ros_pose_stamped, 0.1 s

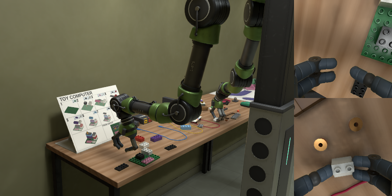R 464 -620 7, -7 3 -100, -91 41 7, 26, tips 0 -22 129, 12 22 130, -12 21 130. L 487 228 56, 28 2 -96, -94 -22 -28, 20, tips 0 19 129, 12 -17 130, -12 -18 130. Base. Camera -494 1161 672, 64 -72 -26, -74 -67 2
right_pose: {position: {x: 0.4636, y: -0.6196, z: 0.0070}, orientation: {x: 0.543, y: -0.839, z: -0.032, w: 0.019}}
right_gripper: {position: 0.0260}
right_thumb: {thumb_x: 0.0000, thumb_y: -0.0217, thumb_z: 0.1287}
right_index: {index_x: 0.0115, index_y: 0.0216, index_z: 0.1304}
right_middle: {middle_x: -0.0115, middle_y: 0.0211, middle_z: 0.1302}
left_pose: {position: {x: 0.4873, y: 0.2283, z: 0.0561}, orientation: {x: -0.774, y: 0.617, z: -0.105, w: 0.094}}
left_gripper: {position: 0.0196}
left_thumb: {thumb_x: 0.0000, thumb_y: 0.0190, thumb_z: 0.1293}
left_index: {index_x: 0.0115, index_y: -0.0173, index_z: 0.1300}
left_middle: {middle_x: -0.0115, middle_y: -0.0180, middle_z: 0.1303}
base: {forward: 0.0000, left: 0.0000, turn_left: 0.000}

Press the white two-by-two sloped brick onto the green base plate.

right_pose: {position: {x: 0.4637, y: -0.6197, z: 0.0069}, orientation: {x: 0.543, y: -0.839, z: -0.031, w: 0.019}}
right_gripper: {position: 0.0111}
right_thumb: {thumb_x: 0.0000, thumb_y: -0.0134, thumb_z: 0.1249}
right_index: {index_x: 0.0115, index_y: 0.0138, index_z: 0.1275}
right_middle: {middle_x: -0.0115, middle_y: 0.0148, middle_z: 0.1281}
left_pose: {position: {x: 0.4740, y: 0.2412, z: 0.0550}, orientation: {x: -0.875, y: 0.472, z: -0.088, w: 0.065}}
left_gripper: {position: 0.0194}
left_thumb: {thumb_x: 0.0000, thumb_y: 0.0191, thumb_z: 0.1292}
left_index: {index_x: 0.0115, index_y: -0.0171, index_z: 0.1302}
left_middle: {middle_x: -0.0115, middle_y: -0.0175, middle_z: 0.1305}
base: {forward: 0.0001, left: 0.0000, turn_left: 0.000}
